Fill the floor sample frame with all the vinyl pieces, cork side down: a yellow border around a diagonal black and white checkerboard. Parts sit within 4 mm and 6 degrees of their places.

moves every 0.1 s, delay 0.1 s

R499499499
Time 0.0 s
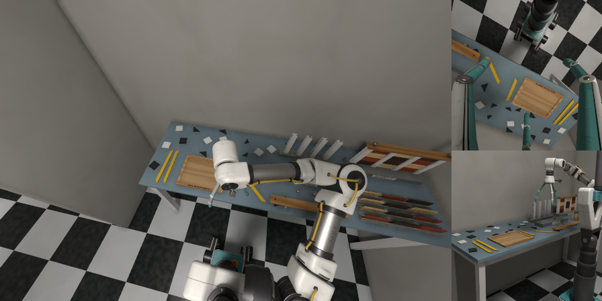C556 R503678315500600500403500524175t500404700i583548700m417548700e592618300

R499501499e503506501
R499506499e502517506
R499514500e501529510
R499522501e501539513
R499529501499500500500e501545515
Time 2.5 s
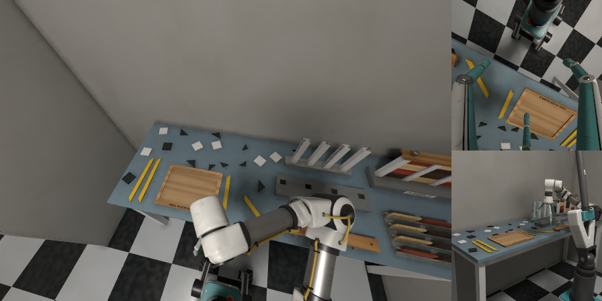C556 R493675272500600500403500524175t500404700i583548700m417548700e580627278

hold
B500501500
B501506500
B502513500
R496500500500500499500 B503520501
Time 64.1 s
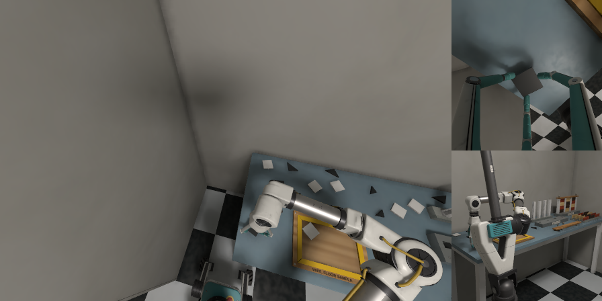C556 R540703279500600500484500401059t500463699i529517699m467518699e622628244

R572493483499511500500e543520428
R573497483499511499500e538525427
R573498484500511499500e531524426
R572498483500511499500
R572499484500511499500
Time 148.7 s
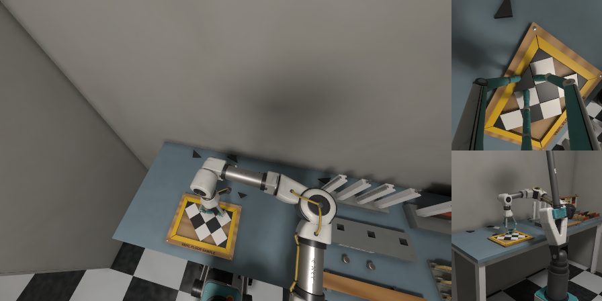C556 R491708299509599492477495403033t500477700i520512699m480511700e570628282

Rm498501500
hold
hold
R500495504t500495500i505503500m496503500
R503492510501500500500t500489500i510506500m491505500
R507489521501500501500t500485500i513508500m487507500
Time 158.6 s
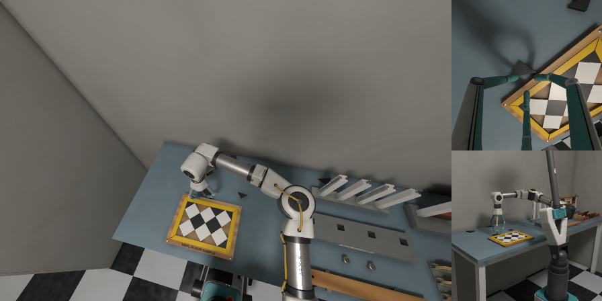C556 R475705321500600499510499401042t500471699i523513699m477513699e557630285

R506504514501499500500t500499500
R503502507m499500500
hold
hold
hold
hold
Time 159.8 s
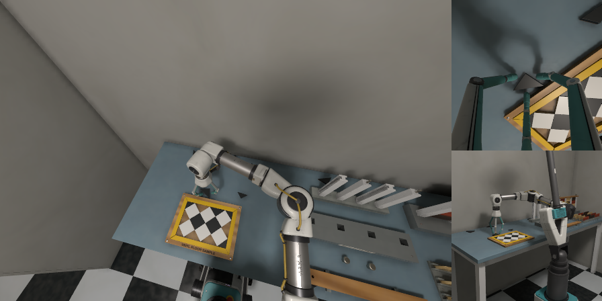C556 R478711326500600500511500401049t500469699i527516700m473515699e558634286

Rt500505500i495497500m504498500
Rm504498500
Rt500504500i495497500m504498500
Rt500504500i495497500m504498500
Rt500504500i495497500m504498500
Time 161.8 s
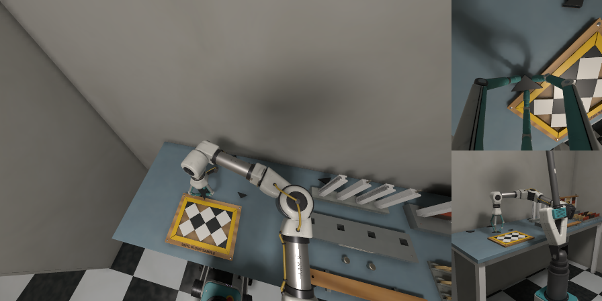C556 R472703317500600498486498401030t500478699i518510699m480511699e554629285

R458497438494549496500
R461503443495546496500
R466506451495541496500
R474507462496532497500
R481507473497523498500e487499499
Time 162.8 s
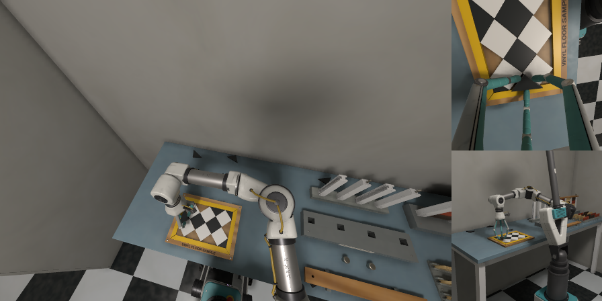C556 R454706290502599488422494437030t500478699i517510699m480511699e540624284

hold
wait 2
R500500500
R500502500
R500504500
R500506500
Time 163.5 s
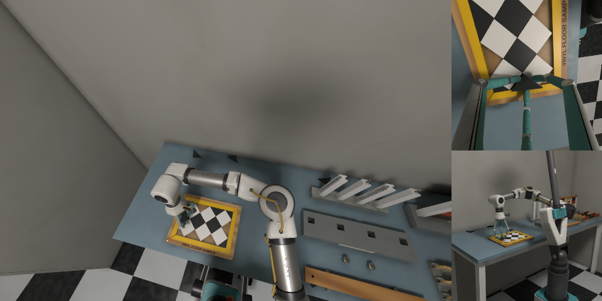C556 R454706291501599489422494437030t500478699i517510699m480511699e540625285

R499504502
R498502504
R498500504
Ri497500500m503498500
Rt500501500i499500500m501499500
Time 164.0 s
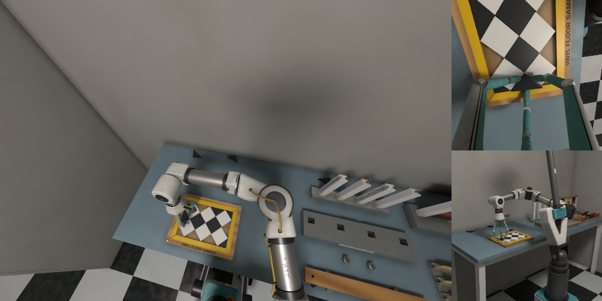C556 R454708292502599488423494437030t500478699i517510699m480511699e540626285

R500498500t500499500i501500500m500501500
Rt500498500m499501500
Rt500498500i502501500m498501500
R499498499t500497500i502502500m498501500
Ri505503500
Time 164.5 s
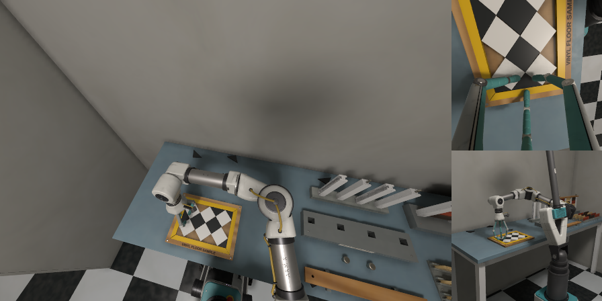C556 R454708292501599489423494437034t500476699i519510700m479512700e540626285

Rt500498501m499501500
hold
R501497500500501500500t500495500i504503500m496503500
R503492500t500491500i507504500m492504500
R510486503500502500500i506504500
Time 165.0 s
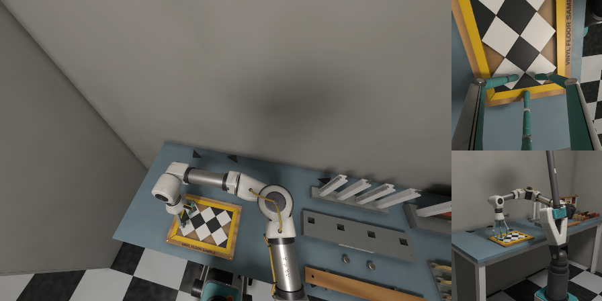C556 R454707292501599489422494437046t500470700i526515700m475515700e541626285

R520483507501503499500t500496500
R534484513501505499500
R549488520501506499500
R559493525501507499500
R564497528501508499500
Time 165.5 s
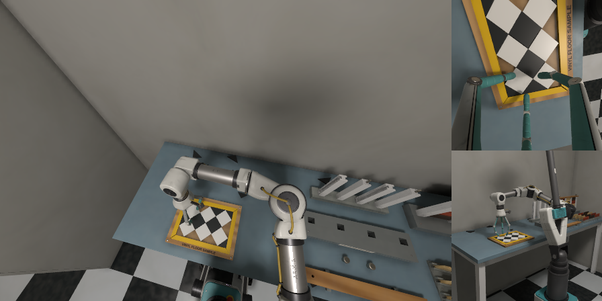C556 R467702298501599490419495442058t500465700i530518700m469517700e555622283

R564498529501508499500
R564499529501508499500
R564499529502508499500
R563499530502508499500
R563499530502508499500
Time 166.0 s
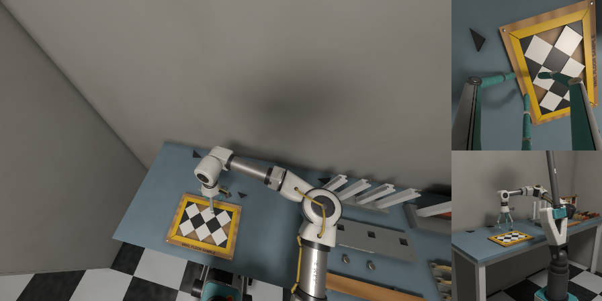C556 R494701310501600491412497452058t500465700i530518700m469517700e576623278

R563499530502508499500
R563499530502508499500
R563499530502508499500
R563499530501508499500
R563499530502508499500
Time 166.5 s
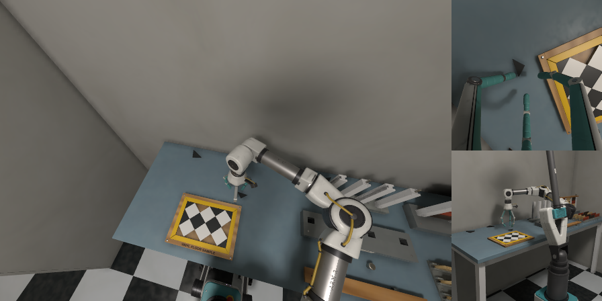C556 R521701323500600494407498463058t500465700i530518700m469517700e592626272

R563499529502507499500e524504486
R564499528502507499500
R564498527502508499500
R564499527502508499500
R565499526502508499500
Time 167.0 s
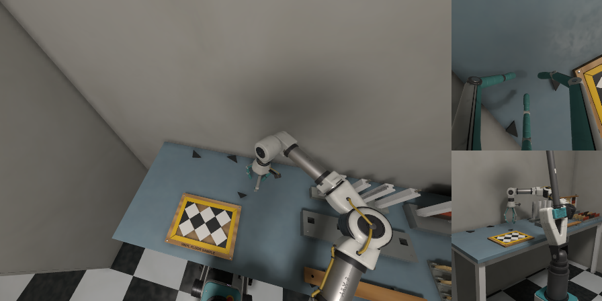C556 R546701335500600496404499472058t500465700i530518700m469517700e600627267

R566499525502508499500
R566498523502508500500
R567498521503508500500
R567498517503507499500
R568499514502507499500
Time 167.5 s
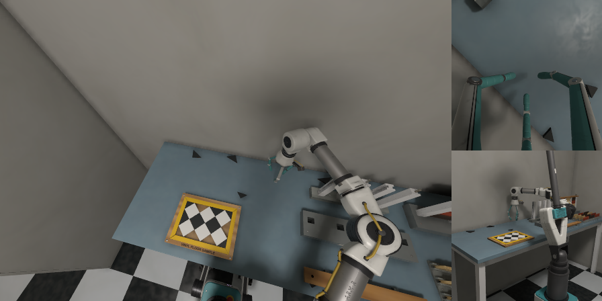C556 R574701345499600498401499484058t500465700i530518700m469517700e606630263

R566499509501505499500
R564499503
R560498497501501499500
R555497492
R550498489
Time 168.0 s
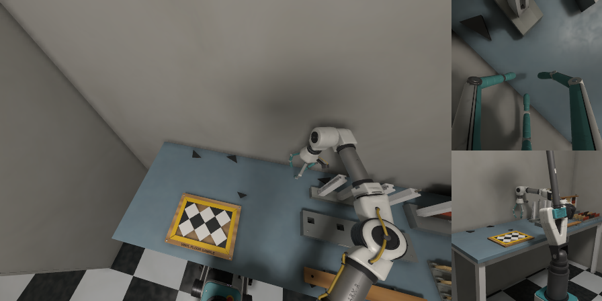C556 R604701349500600500400500490058t500465700i530518700m469517700e611634258

R547498488
R545498488e507503493
R544498488e505503495
R544499488
R544500488
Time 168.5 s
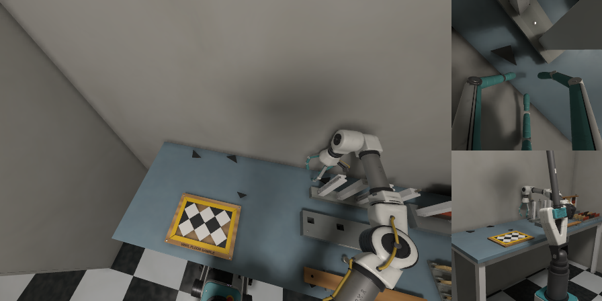C556 R623701345500600500400500490058t500465700i530518700m469517700e614634255

R540504489
R534508490
R526511492
R517512494
R508509496
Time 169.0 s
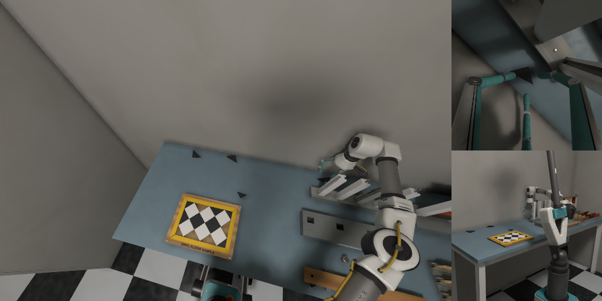C556 R640705341500600500400500490058t500465700i530518700m469517700e616638253

R503506498
hold
hold
hold
hold
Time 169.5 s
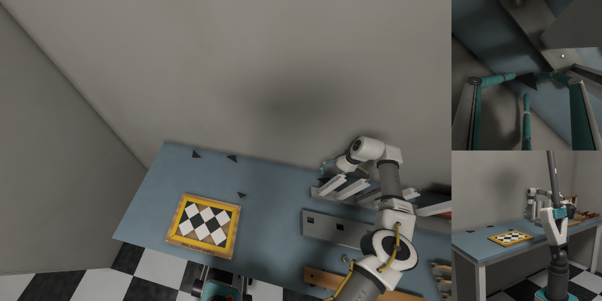C556 R642707340500600500400500490058t500465700i530518700m469517700e617638253

hold
hold
R497498498
hold
hold
R498498498
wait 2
R499504499
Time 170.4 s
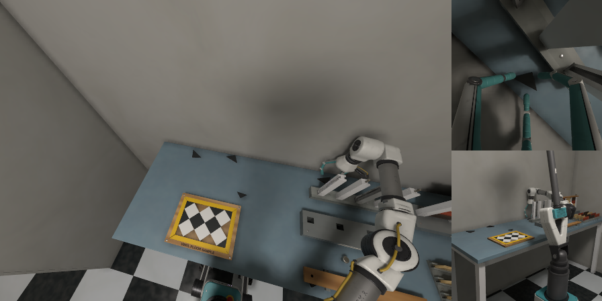C556 R642707340500600500400500490058t500465700i530518700m469517700e617638253

R500510501500501500500
R500514501
R499513500
R499508499
R499504498t500503500i497498500m503499500
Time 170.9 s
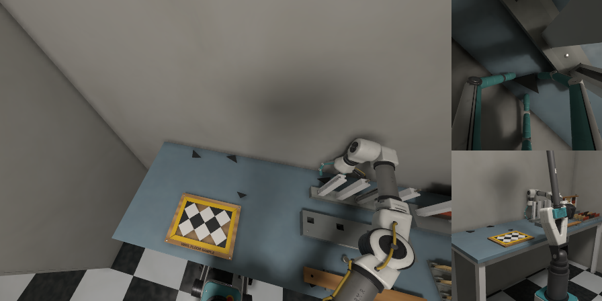C556 R642712341500600500400500491058t500465700i530518700m469517700e617640254

Rt500505500i495497500m505498500
R498499499t500505500m505497500
Rt500505500i495497500m505497500
Rt500505500i495497500m505497500
Rt500505500i495497500m505497500
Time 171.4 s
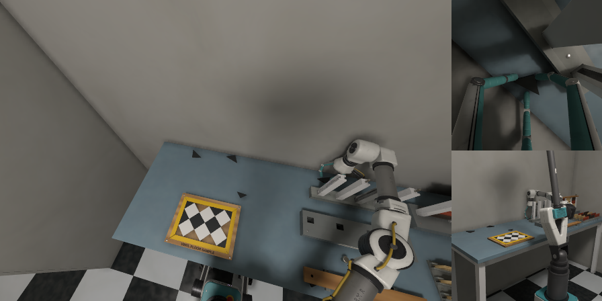C556 R642713341500600500400500491043t500472700i524514700m476514700e617641254

Rt500505500i495497500m505497500
Rt500505500i495497500m505497500
Rt500501499i499499499m502499499
Rt500503499i496498498m505497498
hold
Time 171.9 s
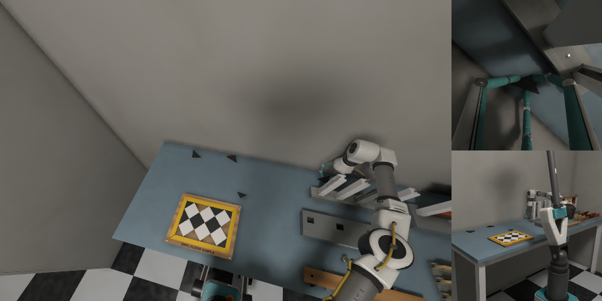C556 R642713341500600500400500491034t500476699i520511699m480512700e617641254

Ri496499499
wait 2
R498490498
R498483498
R496478499
R492478500
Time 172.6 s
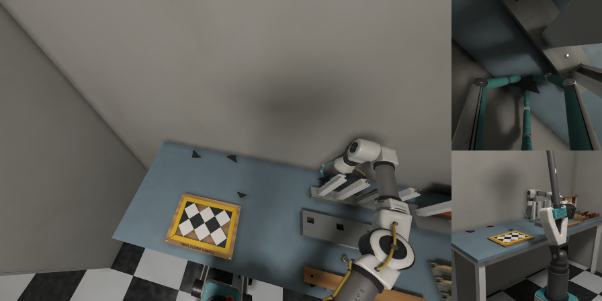C556 R642710341500600500400500491033t500477699i519511699m480512699e616639254

R482478503
R472478505
R462482507
R458488508
R455494508
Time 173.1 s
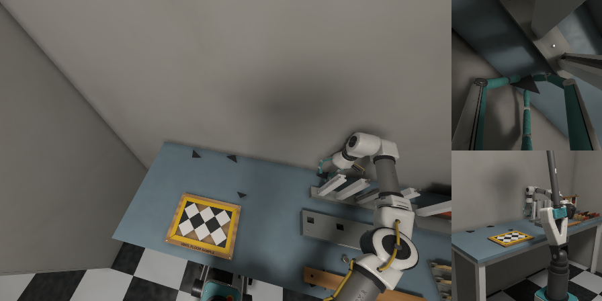C556 R633702343500600500400500491033t500477699i519511699m480512699e615635255

R455498508500500501500
R455499508
R455499509e489498511
R453499509
R450498509
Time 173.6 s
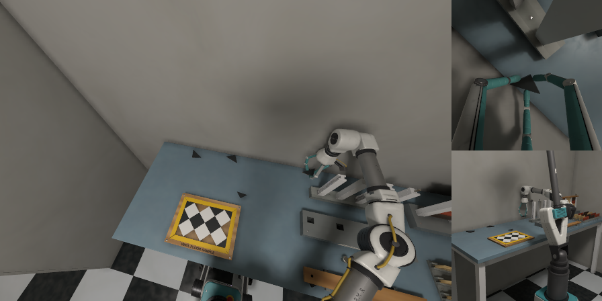C556 R616701347500600500400500491033t500477699i519511699m480512699e613634257

R446497506500499500500
R442498502500496500500
R438499493501489501500
R437499485501481501500
R437498476501472502500
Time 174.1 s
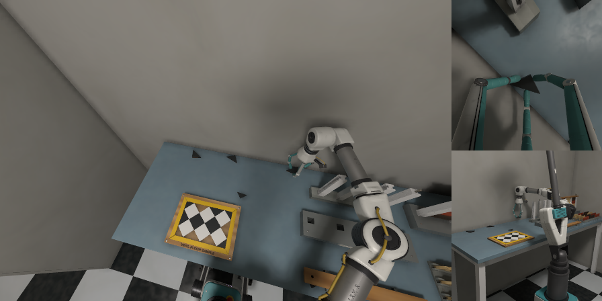C556 R591701348500600500401500484033t500477699i519511699m480512699e609631259

R438498471501467502500
R439498466501463502500
R441499462501463501500e505496493
R442498460502462501500e505498494
R443499459502462501500e503498496
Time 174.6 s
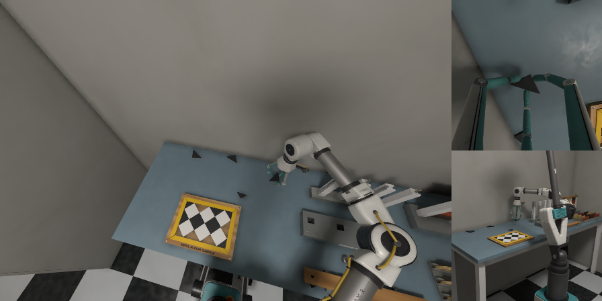C556 R567701337498600502418499443033t500477699i519511699m480512699e611630257

R445499457502463501500
R446499457502463501500
R446498456502463501500
R447499455502462501500
R447500455502462501500
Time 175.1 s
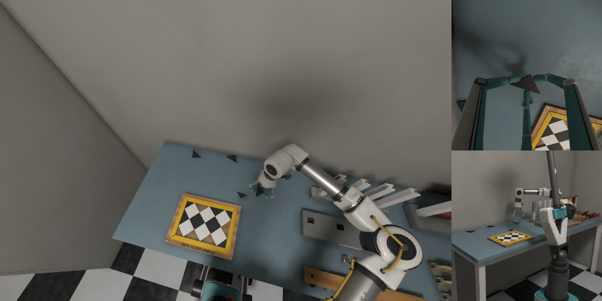C556 R544701320496600504460502408033t500477699i519511699m480512699e612629256

R448500454502463500500
R447499454502463500500e486496512
R447499454503463500500i497500500m503496499
R447498453503463500500
R448499453503463500500
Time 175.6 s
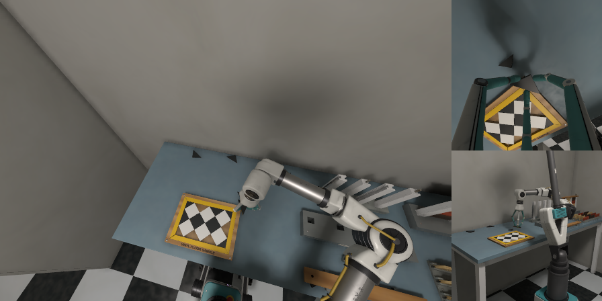C556 R522701301494600505514506401033t500477699i519511699m480511699e607627261

R448499454503462500500
R448500455503462500500i497499499m505498499
R447499455504463500500e462496523
R447500456504464499500e456492523
R451502461504467499500
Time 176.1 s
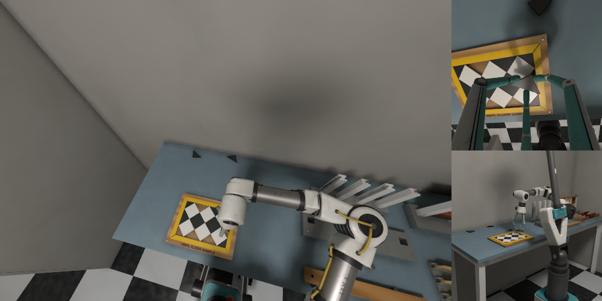C556 R500701282492599506564510424033t500477699i519511700m480511700e594625270

R457506467503471500500
R468509476502477500500
R479511484502484500500
R488509492501490500500m504499499
R494506496
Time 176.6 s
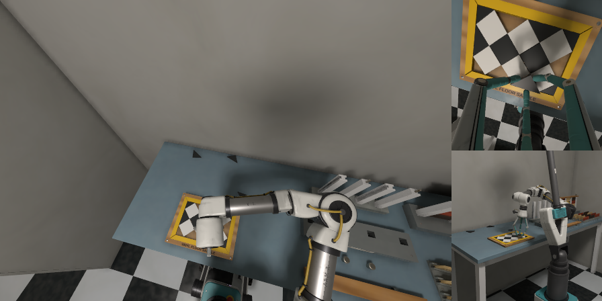C556 R484704270490599507589512456033t500477699i519511699m480511700e578624278

R498502498500498500500
Ri496499499
hold
hold
hold
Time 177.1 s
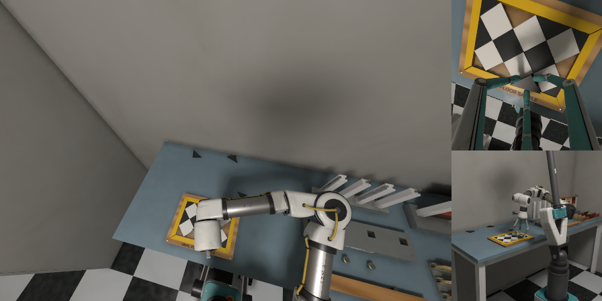C556 R483705269490599507591512460033t500477699i519511699m480511700e576625279

hold
R499500500
hold
Rm504499499
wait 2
R500501500
R500503500500501499500
R500505499
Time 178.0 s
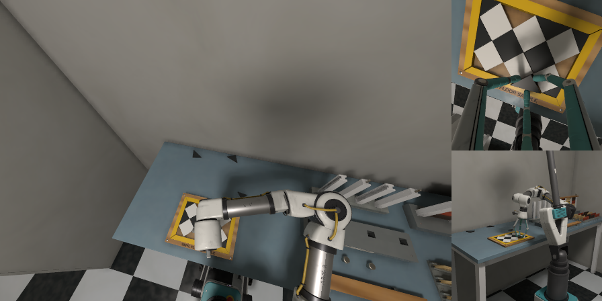C556 R483706269490599507591512460033t500478699i519511699m480512700e577625279

R499506499
R501504497
R503502496
hold
Rt500501499i497499499m503499499
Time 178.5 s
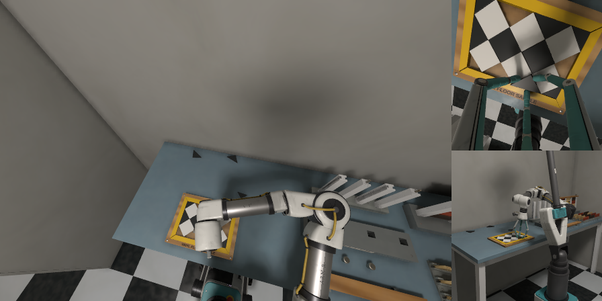C556 R484708268491599507591511459032t500478699i519511699m480512699e577626279

Rt500501500i499500500m501500500
R499498500t500499500i501500500m499500500
Rt500498500i501501500m499501500
Rt500498500i502501500m498501500
Rt500498500i502501500m498501500
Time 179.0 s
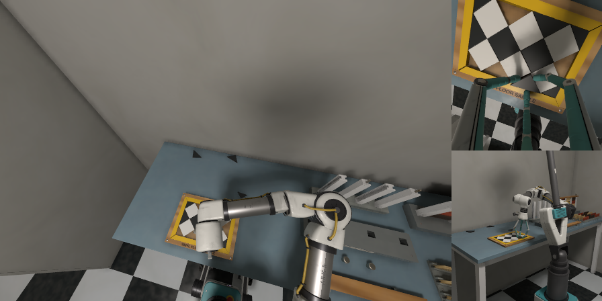C556 R484708268491599507591511459035t500476699i521512700m479512700e577626279

R499499499t500498500i502501500
hold
hold
R499495499
R499491499
R499486499
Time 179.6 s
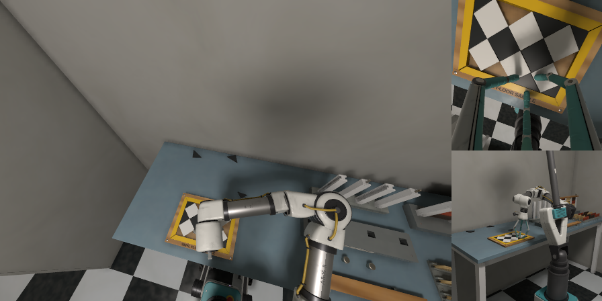C556 R484707268491599507591512459040t500474699i523513700m477513700e577625279

R499484499
R499486500
R498489499
R499493500
hold
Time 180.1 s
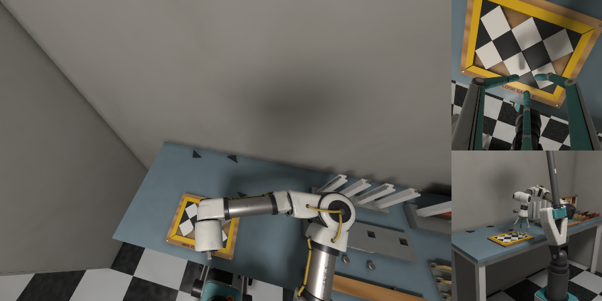C556 R484702268491599507590512459040t500474699i523513700m477513700e578623278

hold
hold
hold
B500502500
B499509500
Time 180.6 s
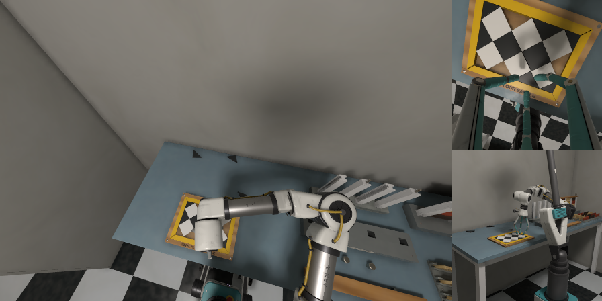C556 R484701269491599507590512459040t500474699i523513700m477513700e577623278

R498500499 B498520500
B497531500
B496542500
B496550500
B495556500
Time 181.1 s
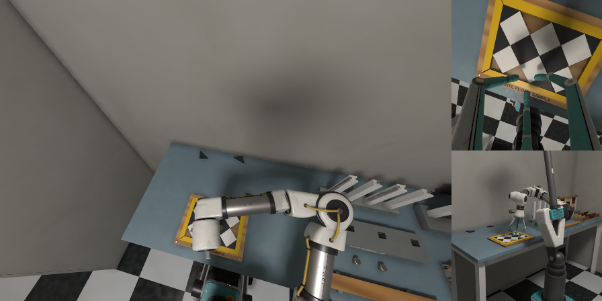C556 R481701269490599507590512459040t500474699i523513700m477513700e575623279

B494561501
B494565501
B494567501
B494567500
R500499499 B494567500
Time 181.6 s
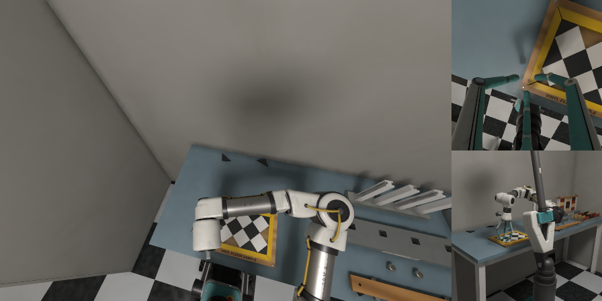C556 R483701269491599507591511459040t500474699i523513700m477513700e579623278

B494564501
B494560501
B495554500
B496546500
B497537501
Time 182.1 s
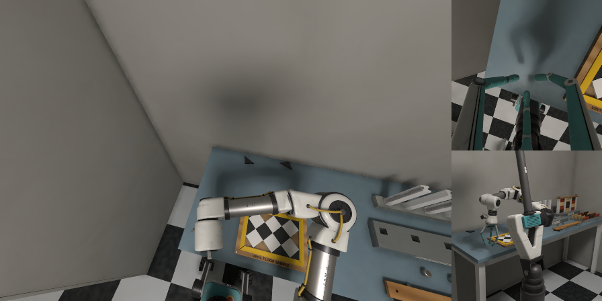C556 R485701268491599507591511459040t500474699i523513700m477513700e582623277

B498527501
B498517500
B499507500
hold
hold
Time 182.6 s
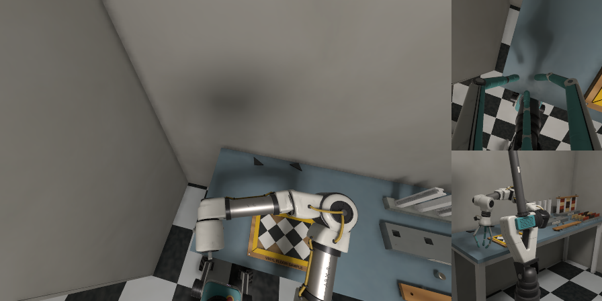C556 R486701268491599507591511459040t500474699i523513700m477513700e581623277

hold
hold
hold
hold
hold
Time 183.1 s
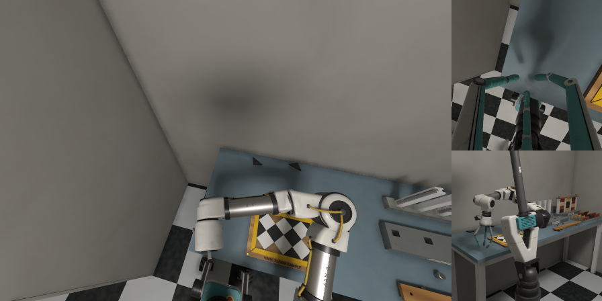C556 R484701268491599507590512459040t500474699i523513700m477513700e578623278

hold
hold
R502499505500503500500t500497501i503501500m497501500
R506500511500507500500t500491501i508504500m493504500
R513500522500513501500t500486500i512507500m488507500
R519500531499519501500t500484500i514508500m486508500
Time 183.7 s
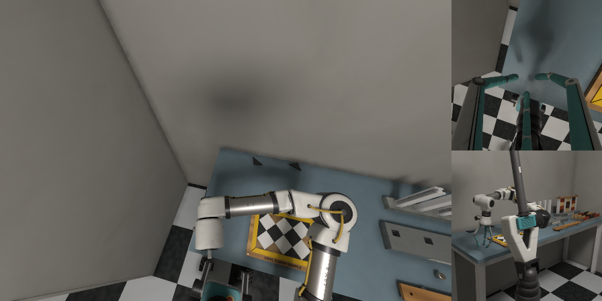C556 R485701271491599507589512455052t500467700i528516700m472516700e580623277

R527500544499526501500t500487500i511507500m488507500
R533500554499532501500t500493500i507504500
R537501561499536501500e531505485
R538500564498537501500
R538500564498537501500
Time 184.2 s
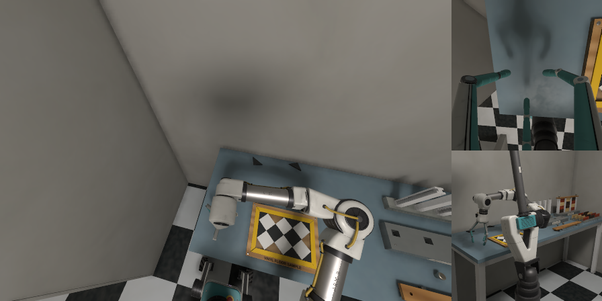C556 R497702289492599509566512426083t500452700i542524700m458524700e590626273

R538500564498537501500
R539501564498538500500
R539501564498538500500
R538501565498537500500e499504502
R538500565498537500500
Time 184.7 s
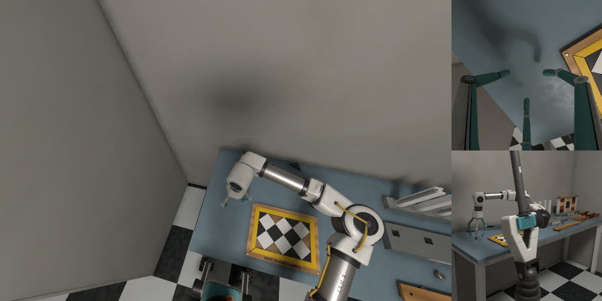C556 R514703316495600508517508402084t500452700i542524700m458524700e596628270

R538500565497537500500
R538500565497537500500
R538502565497537499500
R538502563497537499500
R535505557497534499500
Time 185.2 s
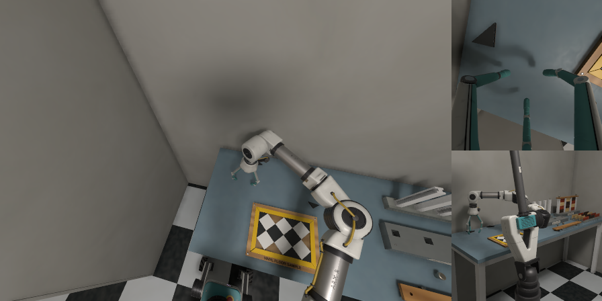C556 R530703344498600504463503407084t500452700i542524700m458524700e591631274

R530506549498529499500
R522507538499522499500
R515507526500515499500
R509504516500509499500
R504502508
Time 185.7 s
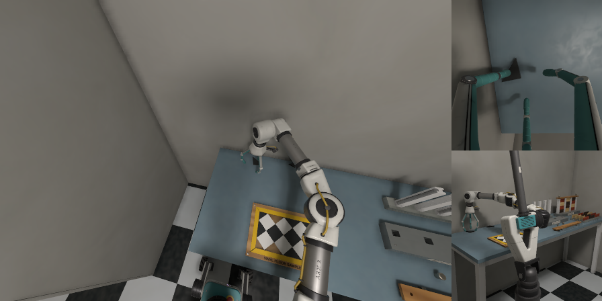C556 R543706363499600500430499429084t500452700i542524700m458524700e578636281

hold
hold
R499499499
hold
hold
R499505498501499500500
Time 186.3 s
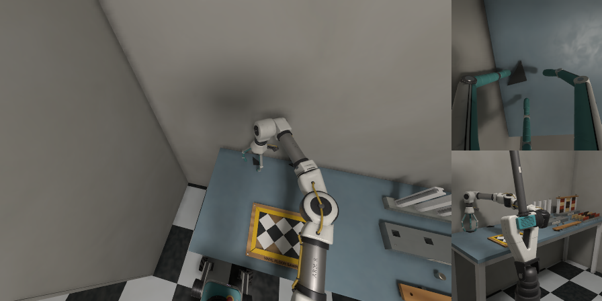C556 R545707366500600500427500432084t500452700i542524700m458524700e576637282

R498510498
R498514498
R499512499
R499509499
Rt500503500i497499500m503499500
